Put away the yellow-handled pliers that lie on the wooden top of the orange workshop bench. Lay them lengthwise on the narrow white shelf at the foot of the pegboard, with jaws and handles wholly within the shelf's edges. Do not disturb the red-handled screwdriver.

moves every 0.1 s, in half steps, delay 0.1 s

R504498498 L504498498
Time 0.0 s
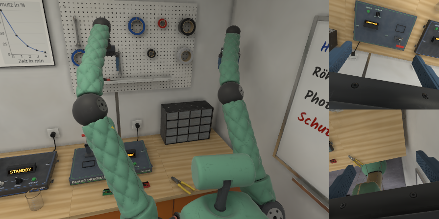C526 R600590590500600500596500527110e577593480 L420582524500600501404500473110e435586412

L512508495500504500500
R504500498 L523526494502508502500e470516499
L537544490504514502500e441530488
L547560487506520501500e420544486
L557574486508526503500e407558491
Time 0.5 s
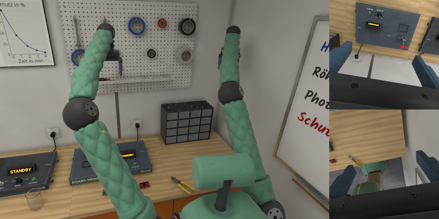C526 R600590590500600500596500527110e577593480 L425590523499600503402499481110e428588408

L565578486508532503500e404570503
L569578485508536503500e420564508
L567574487509536505500e448546503
L565566488507536505500e468530501
L565564486505538506500e472526505
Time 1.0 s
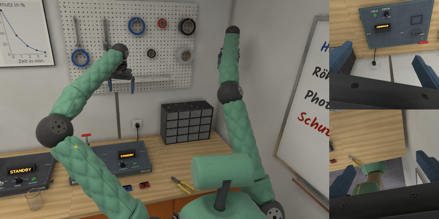C526 R600590591500600500596500527110e577593480 L441611520496599511401495512110e406603402

L559562486505536506500e477524508
L553560489505536506500e481524512
L553560491505538506500e483522516
L551556491503536506500e486520519
L555556489503536508500e488518521
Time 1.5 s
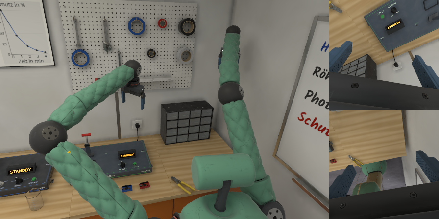C526 R600590590500600500596500527110e577593480 L456629517495598518412488545110e400608401

L555554489503536508500e490518523
L553552489501536508500e493516527
L551552489499536506500e495516531
L551554489499536506500e495516533
L551554491499536508500e497516534
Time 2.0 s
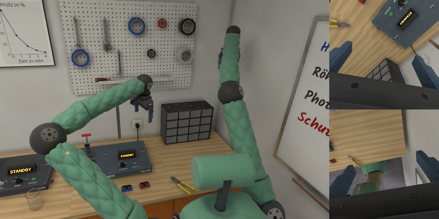C526 R600590590500600500596500527110e577593480 L469643514495598520431482570110e397612404

L551554491499536508500e500514536
L551550489499536506470e502514536
L551552489497538506500e502514540
L549552489497536506500e504514544
L551554489497536506500e506514546
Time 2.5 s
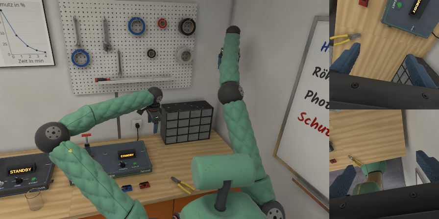C526 R600590590500600500596500527110e577593480 L484660512495598520464479591080e397615411

L551554487495536507500e509514547
L549556489495536507500e509516551
L551556489494536505500e509518553
L553558487492536505500e511518555
L551558489492536505500e514520557
